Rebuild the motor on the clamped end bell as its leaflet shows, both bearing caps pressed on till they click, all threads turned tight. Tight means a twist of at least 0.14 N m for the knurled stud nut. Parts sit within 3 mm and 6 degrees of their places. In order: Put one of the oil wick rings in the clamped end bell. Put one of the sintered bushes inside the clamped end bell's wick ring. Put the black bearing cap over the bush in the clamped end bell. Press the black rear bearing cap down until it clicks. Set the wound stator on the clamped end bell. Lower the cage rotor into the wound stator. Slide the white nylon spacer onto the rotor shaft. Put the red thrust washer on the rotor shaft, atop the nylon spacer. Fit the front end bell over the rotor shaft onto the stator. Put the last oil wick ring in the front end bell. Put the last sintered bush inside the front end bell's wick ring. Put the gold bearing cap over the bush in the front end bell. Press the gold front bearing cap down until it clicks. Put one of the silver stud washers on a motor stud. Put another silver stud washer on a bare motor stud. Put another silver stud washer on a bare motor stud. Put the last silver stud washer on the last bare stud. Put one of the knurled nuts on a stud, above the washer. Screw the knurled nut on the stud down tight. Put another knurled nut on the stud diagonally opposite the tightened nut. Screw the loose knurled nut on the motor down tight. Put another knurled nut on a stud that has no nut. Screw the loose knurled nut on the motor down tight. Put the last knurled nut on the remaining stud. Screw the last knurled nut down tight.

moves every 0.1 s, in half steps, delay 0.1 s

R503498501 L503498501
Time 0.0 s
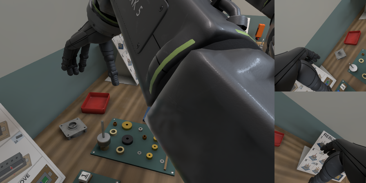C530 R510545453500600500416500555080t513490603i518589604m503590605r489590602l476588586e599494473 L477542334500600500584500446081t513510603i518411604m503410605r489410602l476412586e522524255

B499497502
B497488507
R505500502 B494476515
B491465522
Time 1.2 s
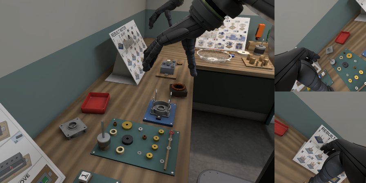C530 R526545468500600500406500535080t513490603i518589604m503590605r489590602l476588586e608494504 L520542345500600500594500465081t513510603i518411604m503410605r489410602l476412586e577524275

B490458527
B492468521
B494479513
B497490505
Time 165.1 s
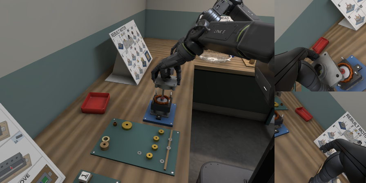C530 R555578465500600500400500510080t513489603i520588605m506590605r492534556l482533550e624524523 L526579401501600500596499473072t512503605i520418605m506418605r491464547l482465543e568524321

L499520524
hold
L502506504
hold
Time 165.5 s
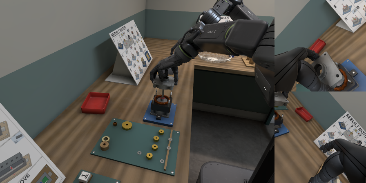C530 R555578465500600500400500510080t513489603i520588605m506590605r492534556l482533550e624524523 L525582407500600500596500473072t512503605i520418605m506418605r491464547l482465543e565523327

hold
hold
L502506500498498502500
L500514500498496502500
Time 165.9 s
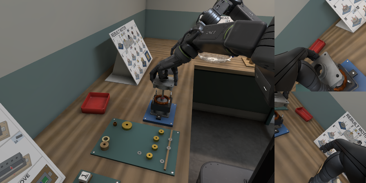C530 R555578465500600500400500510080t513489603i520588605m506590605r492534556l482533550e624524523 L525583407500600500596500473072t512503605i520418605m506418605r491464547l482465543e565523327

L500520500
L502520500
L502518498
L502514498
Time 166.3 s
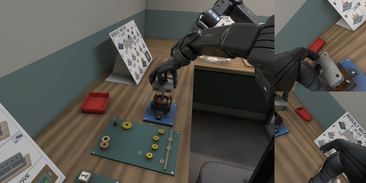C530 R555578465500600500400500510080t513489603i520588605m506590605r492534556l482533550e624524523 L525586407500600499597500474072t512503605i520418605m506418605r491464547l482465543e564524329

L502512498
L502510500
hold
hold
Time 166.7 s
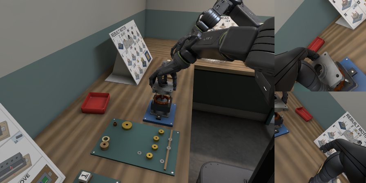C530 R555578465500600500400500510080t513489603i520588605m506590605r492534556l482533550e624524523 L525589407500600499597500474072t512503605i520418605m506418605r491464547l482465543e563525329

hold
hold
L502506498
L502516498
L502522498
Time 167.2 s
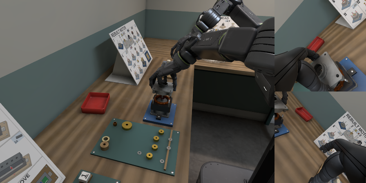C530 R555578465500600500400500510080t513489603i520588605m506590605r492534556l482533550e624524523 L525589407500600499597500474072t512503605i520418605m506418605r491464547l482465543e563525329

L502522500
L502518500
L502512500
L502508498
